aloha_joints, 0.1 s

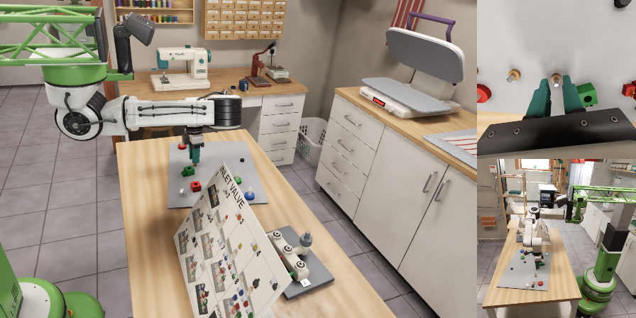R joints 12 92 -111 103 -92 69 82, 668 264 45, 0 0 -100, 16 -99 0, 23. Torso joints 465. Base. Camera 466 -865 769, 28 80 -53, 95 -29 7
[0.206, 1.612, -1.936, 1.793, -1.610, 1.209, 1.423, 0.25, 0.465, 0.000, 0.000, 0.000]

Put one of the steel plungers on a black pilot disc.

[0.202, 1.599, -1.948, 1.785, -1.626, 1.198, 1.425, 0.25, 0.465, 0.000, 0.000, 0.000]
